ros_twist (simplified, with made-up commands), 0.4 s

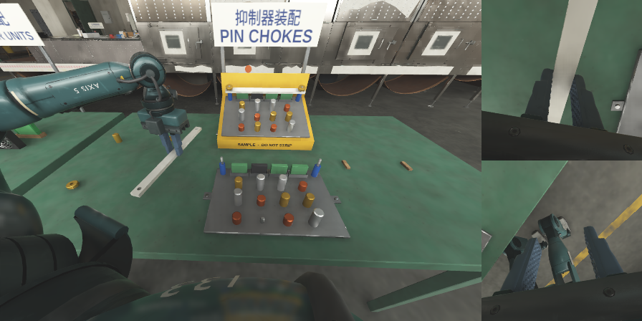R 341 -331 1054, 0 0 -100, -30 -96 0, 50. L 383 360 936, 0 0 -100, 13 -99 0, 21. Base. Head 23 40. Camera 108 33 1217, 71 30 -64, 39 -92 0

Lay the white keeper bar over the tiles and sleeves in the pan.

right_twist: {linear: {x: 0.000, y: 0.000, z: 0.000}, angular: {x: 0.00, y: 0.00, z: 0.00}}
right_gripper: {position: 0.050}
left_twist: {linear: {x: 0.032, y: -0.101, z: 0.101}, angular: {x: 0.01, y: -0.03, z: -0.68}}
left_gripper: {position: 0.000}
cmd_vel: {linear: {x: 0.000, y: 0.000}, angular: {z: 0.000}}
head: {pan: 0.00, tilt: 0.00}
